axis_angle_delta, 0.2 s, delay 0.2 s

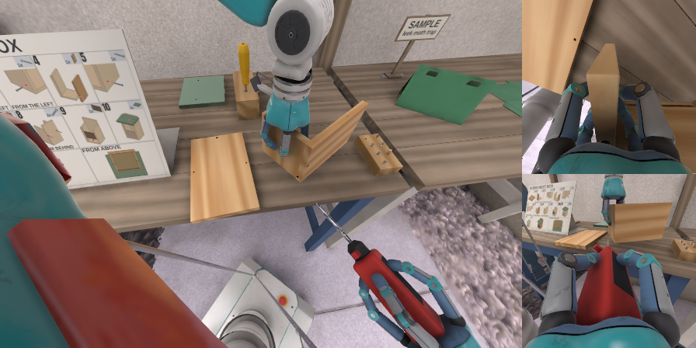R 263 -95 914, 40 92 0, 65 -28 -71, 34, tips 0 -24 122, 22 0 122, 0 23 122, -26 0 122. L 389 160 939, 0 1 -100, 85 52 0, 16, tips 0 14 121, 16 0 122, 0 -16 123, -16 0 122. Base. Head 35 55. Camera 135 41 1224, 47 33 -82, 57 -82 0

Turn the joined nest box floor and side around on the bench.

right position: 0.0 0.0 0.1; gripper: 1.9; thumb: 0.0 3.9 -3.2; index: -4.7 0.0 -4.9; middle: 0.0 -4.8 -4.9; ring: 5.0 0.0 -5.0
left position: 1.8 -0.9 1.0; rotation: -0.03 -0.01 1.00 17.9; gripper: 0.1; thumb: 0.0 -3.4 -3.3; index: -4.4 0.0 -5.4; middle: 0.0 4.6 -5.7; ring: 4.5 0.0 -5.5
